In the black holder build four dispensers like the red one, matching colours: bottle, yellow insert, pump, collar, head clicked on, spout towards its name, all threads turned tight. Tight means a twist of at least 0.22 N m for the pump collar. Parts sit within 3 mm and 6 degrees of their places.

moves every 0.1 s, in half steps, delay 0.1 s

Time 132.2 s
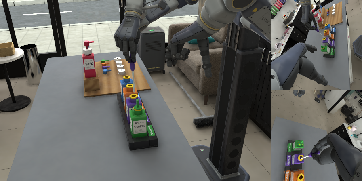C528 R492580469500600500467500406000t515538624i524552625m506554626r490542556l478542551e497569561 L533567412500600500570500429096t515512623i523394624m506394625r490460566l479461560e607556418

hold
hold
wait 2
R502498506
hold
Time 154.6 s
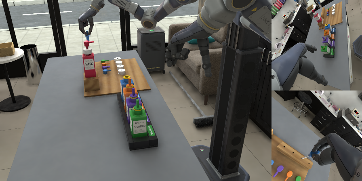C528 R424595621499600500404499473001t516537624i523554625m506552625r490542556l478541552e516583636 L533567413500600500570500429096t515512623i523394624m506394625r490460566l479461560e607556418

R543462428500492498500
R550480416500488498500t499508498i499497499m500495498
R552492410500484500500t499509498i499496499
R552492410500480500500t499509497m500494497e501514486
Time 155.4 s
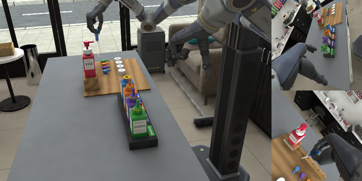C528 R444586584500600500414500449000t516537624i524553625m506552625r490543556l478541551e514586631 L533567413500600500570500429096t515512623i523394624m506394625r490460566l479461560e607556418

R552492412498466500500
R552492410498466500500e481496477
R552490412500466500500
R552490412500466500500
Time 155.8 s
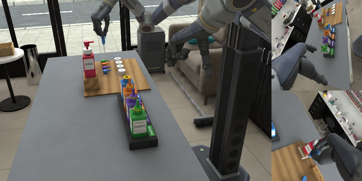C528 R455584564499600500430500429000t516537624i524553625m506552625r490543556l478541551e511587626 L533567412500600500570500429096t515512623i523394624m506394625r490460566l479461560e607556418

R552490412498468498500
R552490412498470498500
R552490412500472500500
R552490412500474500500e470482457
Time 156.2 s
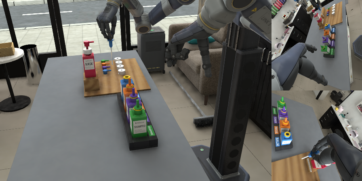C528 R466582545500600500449500414000t516537624i524553625m506552625r490543556l478541551e505585618 L532567412500600500570500429096t515512623i523394624m506394625r490460566l479461560e607556418

R552490412498476500500e472484455
R550490414498480500500e472484449
R546492424500486500500
R539492436500492500500
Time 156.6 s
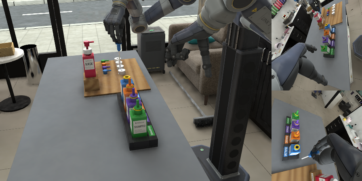C528 R477581525500600500464500407000t516537624i524553625m506552625r490543556l478541551e498581607 L533567412500600500570500429096t515512623i523394624m506394625r490460566l479461560e607556418

R530496449498496500500
R524500463498498500500
R517500477
R511500486
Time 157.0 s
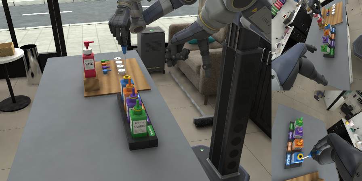C528 R483580514500600500467500406000t516537624i524553625m506552625r490543556l478541551e495579598 L533567412500600500570500429096t515512623i523394624m506394625r490460566l479461560e607556418

R506500494
hold
hold
hold
Rt498509497i498495497m500495498
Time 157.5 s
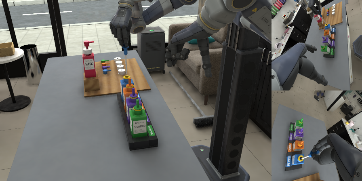C528 R484580513500600500466500406000t516537624i524553625m506552625r490543556l478541551e495579597 L533567412500600500570500429096t515512623i523394624m506394625r490460566l479461560e607556418

hold
R502498506
hold
hold
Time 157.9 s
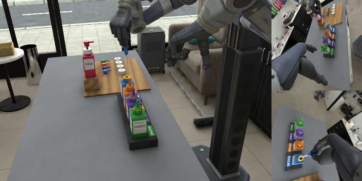C528 R484580513500600500466500406001t515537624i523553624m507552625r490543556l478541551e495579597 L533567412500600500570500429096t515512623i523394624m506394625r490460566l479461560e607556418

hold
R502504500504498506500
R502510498506498510500
R502518498504500508500
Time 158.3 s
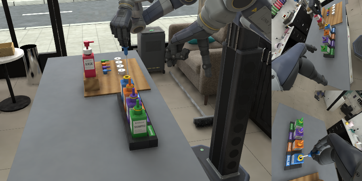C528 R484581513497600502467501406001t515537624i523553624m507552625r490543556l478541551e495579597 L533567412500600500570500429096t515512623i523394624m506394625r490460566l479461560e607556418

R502526500502500504500
R502540502
R502556504500500502500e521530517
R502568504
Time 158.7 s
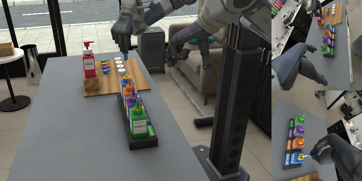C528 R484588512494600503467501406001t515537624i523553624m507552625r490543556l478541551e497582597 L533567412500600500570500429096t515512623i523394624m506394625r490460566l479461560e607556418

R502572502
R502564502
R502554502
R502540502
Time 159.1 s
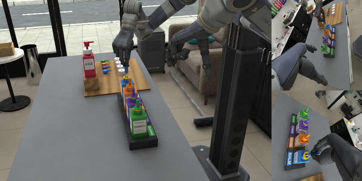C528 R484603512494600503467501406001t515537624i523553624m507552626r490543556l478541551e504590601 L533567412500600500570500429096t515512623i523394624m506394625r490460566l479461560e607556418

R502532502
R500528504
R502526504
R502524502
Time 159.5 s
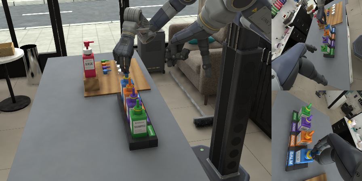C528 R484611512494600503467501406001t515537624i523553624m507552626r490543556l478541551e508595603 L533567412500600500570500429096t515512623i523394624m506394625r490460566l479461560e607556418

R502520502
R502512502
R500506502
Rt499509497i500496499m499494497
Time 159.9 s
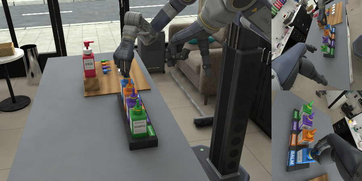C528 R484614512494600503467501406001t515537624i523553624m507552626r490543556l478541551e510597603 L533567412500600500570500429096t515512623i523394624m506394625r490460566l479461560e607556418

R502500504
hold
hold
R502498502t499507498i499497499m500495498
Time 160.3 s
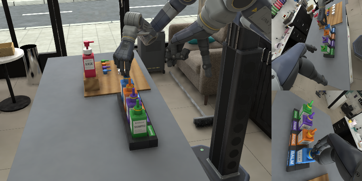C528 R484615512494600503467501406000t515537624i524553625m506552625r490543556l478541551e511597603 L533567412500600500570500429096t515512623i523394624m506394625r490460566l479461560e607556418

R502496502t500502499i500499499m500498499
R502486502t500499500i500501500m500501500e486486499
R502470502t500498500i500502500m500502500
R500450504t500497500i500504500m500504500
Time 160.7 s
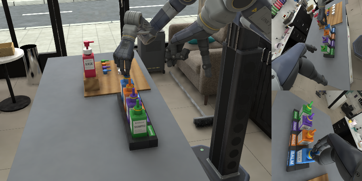C528 R484613512494600503467501406003t516535624i524554625m506553626r490543556l478541551e509596604 L533567412500600500570500429096t515512623i523394624m506394625r490460566l479461560e607556418

R500440510t500496500i500504500m500504500
R496454542t500489500i500513501m500516500r500498503l501499503
R492478576t500482500i500520501m500522500r500499503
R490508596500502498500t500477500i500524501m500525500r500498507l501498506
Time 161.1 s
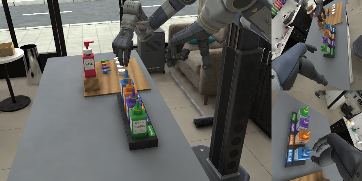C528 R483603518494600503467501406022t515527624i524564625m507564626r490542558l478541552e506592604 L533567412500600500570500429096t515512623i523394624m506394625r490460566l479461560e607556418

R487532600t500485500i500517500r500500504l500499503
R487544600498502498500r500500504e575536560
R487546598498504498500r500500502l500500502
R488546596500504496500r500500502
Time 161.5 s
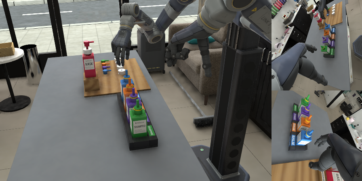C528 R480610539495600502465500406060t515509625i524585626m507584626r490541563l478539556e519599618 L533567413500600500570500429096t515512623i523394624m506394625r490460566l479461560e607556418

R488548596500502496500i499500500r500500502
R487548598498502498500l501500502
R487546600498504498500r500499501
R487546600500504496500e556510511
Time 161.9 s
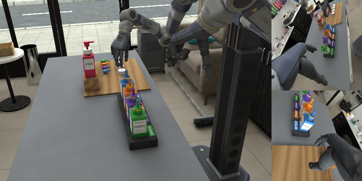C528 R477620560497600501463499407061t515509625i523585626m507585626r490541565l478539559e537607624 L533567412500600500570500429096t515512623i523394624m506394625r490460566l479461560e606556418

R487548598e545504512
R485548597500502498500
R488546596498502498500
R490542586
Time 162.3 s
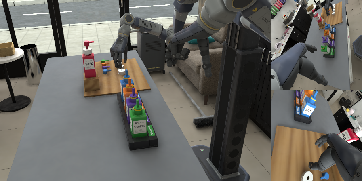C528 R474631581499600500461500408061t515509625i523585626m507585626r490540566l479539559e549609625 L533567412500600500570500429096t515512623i523394624m506394625r490460566l479461560e606556418

R491536574
R493530558
R496526542
R497520526
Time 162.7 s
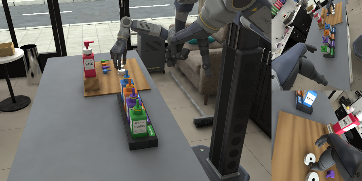C528 R472638596500600500461499408061t515509625i523585626m507585626r490540566l479539559e552608626 L533567413500600500570500429096t515512623i523394624m506394625r490460566l479461560e606556418

R499514514
R500506506
R502502502
hold
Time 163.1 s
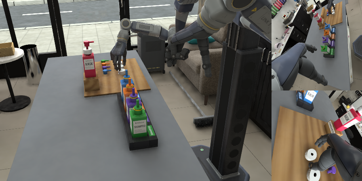C528 R472641598500600500461500408061t515509625i523585626m507585626r490540566l479539559e553608627 L533567412500600500570500429096t515512623i523394624m506394625r490460566l479461560e606556418

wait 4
R500500500
hold
R502500500
hold
hold
R504510502t500508500i500492500m500491500
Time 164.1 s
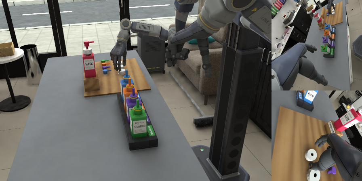C528 R472641598500600500461500408061t515509625i523585626m507585626r490540566l479539559e553609626 L533567412500600500570500429096t515512623i523394624m506394625r490460566l479461560e606556418

R504522502t500512500i500489500m500488500e506502498
R504528502t500511500i500489500m500487500
R502524502t500509500m500494500
R502516502t500503500i500495500m500497500
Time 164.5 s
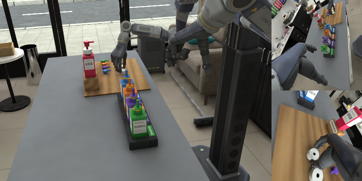C528 R472645598500600500461500408040t515519625i523574626m507573626r490540566l479539559e554609626 L533567412500600500570500429096t515512623i523394624m506394625r490460566l479461560e606556418

R502508502t500501499i500498499m500498499
Rt500506498i500497499m500495498r500500498l500500498
Rt501512498i500496499m500493498r500500497l501500497
Rr500500497
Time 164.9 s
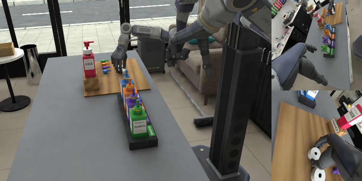C528 R472647598499600500461500408036t515519624i523571625m507571625r490540565l479539559e554610625 L533567412500600500570500429096t515512623i523394624m506394625r490460566l479461560e606556418

Ri499495499r500500497l501501497
Rt500512498m499493498r500500497
Rr500500497l500500498
Rr500501497l500500498
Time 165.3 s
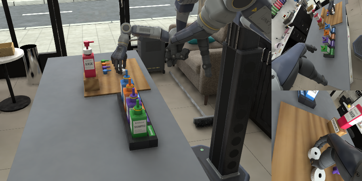C528 R472647598499600500461500408035t516521624i523571625m506571625r490540561l479540555e554610625 L533567412500600500570500429096t515512623i523394624m506394625r490460566l479461560e606556418

Rl500500498
Rr500501497l500501498
hold
hold
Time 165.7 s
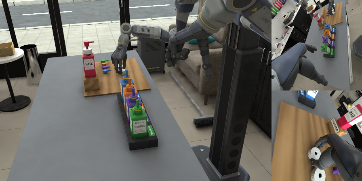C528 R472647598500600500461500408035t515521624i523571625m506571625r490541558l479540553e554610625 L533567412500600500570500429096t515512623i523394624m506394625r490460566l479461560e606556418

R502488500r500501499l500501499
R502474494t500508499i500497500m500495499
R503460480r500501499
R506452462r500501499
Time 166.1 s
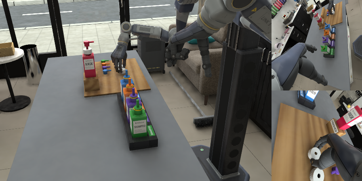C528 R472645597500600500461500408035t515521624i523571625m506571625r490542557l478541551e554609625 L532567413500600500570500429096t515512623i523394624m506394625r490460566l479461560e606556418

R511448438500498500500
R514448417500496498500e476496501
R514450409500494500500e468492504
R512450408500490500500
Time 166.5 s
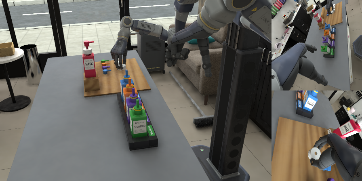C528 R474634584500600500462500407035t515520624i523571625m506571625r490543556l478542551e550609625 L533567413500600500570500429096t515512623i523394624m506394625r490460566l479461560e606556418

R514448409498488500500
R514448409498488500500
R514450409498486500500
R514450409498484500500
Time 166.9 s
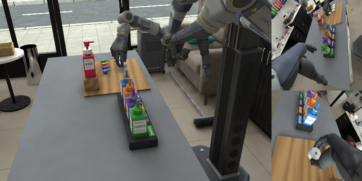C528 R477623564500600500470500405035t515520624i523571625m506571626r490543556l478542551e539606626 L532567412500600500570500429096t515512623i523394624m506394625r490460566l479461560e606556418

R514448409498482502500
R514448409500482502500e415460478
R514450411500482500500e413456468
R514450411498480500500t500510498i500496499m500494498e418456456
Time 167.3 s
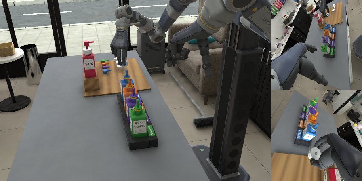C528 R479612543500600501483500401035t515520624i523571625m506571626r490543556l478542551e521599622 L532567412500600500570500429096t515512623i523394624m506394625r490460566l479461560e606556418

R514452409498480500500t500509498e424454446
R514454407498480500500t500508498
R515468403498478500500t500509498
R515484401498478500500t500511498
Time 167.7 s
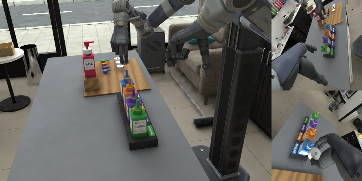C528 R482601523500600500498500400035t515520624i524570625m506571625r490543556l478542551e504589610 L532567412500600500570500429096t515512623i523394624m506394625r490460566l479461560e607556418

R515492399498478502500t500512498i499496499m500494498
R517496399498478502500t500513498i499495499m500493498
R517498397498480500500e478464415
R515498399498480500500e484460411
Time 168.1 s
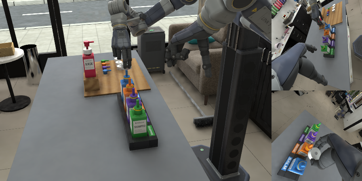C528 R485599500500600500515500401035t515521624i523570625m506571625r490543556l478542551e496581592 L533567412500600500570500429096t515512623i523394624m506394625r490460566l479461560e607556418

R515498399498482502500e494462408
R517500399498484502500
R515498399498488502500
R515498401498490502500
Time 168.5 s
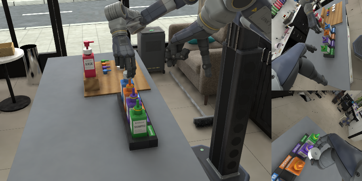C528 R488599476500600500529500404035t515521624i523570625m506571625r490543556l478542551e495573572 L532567412500600500570500429096t515512623i523394624m506394625r490460566l479461560e607556418

R512498410498492500500
R512500424500494500500
R509500440
R506502456498500502500
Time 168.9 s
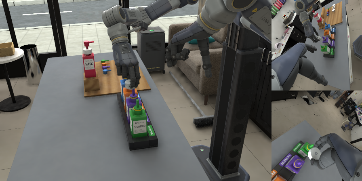C528 R491599456500600500535500406035t515521624i523570625m506571625r490543556l478542551e501564551 L533567412500600500570500429096t515512623i523394624m506394625r490460566l479461560e607556418

R503502474
R503502486t501508499i500497500m500495499
R502500494
hold
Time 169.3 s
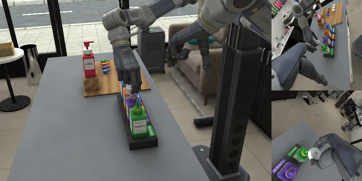C528 R492599448500600500535500406035t515520624i523570625m506571625r490543556l478542551e505560544 L533567412500600500570500429096t515512623i523394624m506394625r490460566l479461560e607556418

hold
hold
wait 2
R502498506
hold
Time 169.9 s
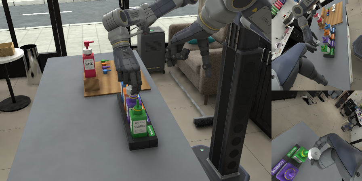C528 R492600448500600499535500406035t515520624i524571626m506571626r490543556l478542551e505560544 L533567412500600500570500429096t515512623i523394624m506394625r490460566l479461560e607556418

hold
hold
R510508500
R520518495
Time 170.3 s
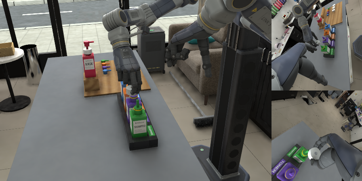C528 R492600448500600499535500406035t515520624i524571626m506571626r490543556l478542551e505561544 L533567412500600500570500429096t515512623i523394624m506394625r490460566l479461560e607556418

R522524493
R520528495500498498500
R512530499
R506526500498500500500
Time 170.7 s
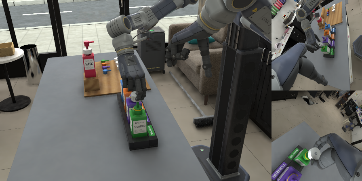C528 R496606446501600500536500407035t515520624i524571626m506571626r490543556l478542551e507563543 L533567412500600500570500429096t515512623i523394624m506394625r490460566l479461560e607556418

R502518504e500506502
R502512504
R502510504
R504512504
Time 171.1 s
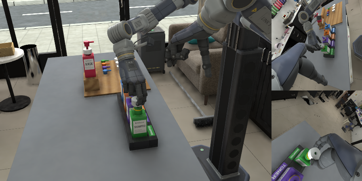C528 R496610446501600499536499407035t515520624i524571626m506571626r490543556l478542551e507565543 L532567412500600500570500429096t515512623i523394624m506394625r490460566l479461560e607556418

R502512504
R502514502
R502514502
R502512504
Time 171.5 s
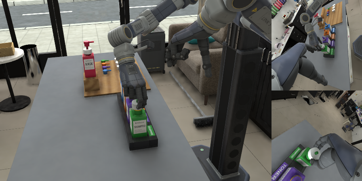C528 R496613446501600499536499407035t515520624i524571626m506571626r490543556l478542551e508567543 L533567412500600500570500429096t515512623i523394624m506394625r490460566l479461560e607556418

R502508504
R502506504
hold
hold
R502502504500516500500t500512497i499494498m500493498
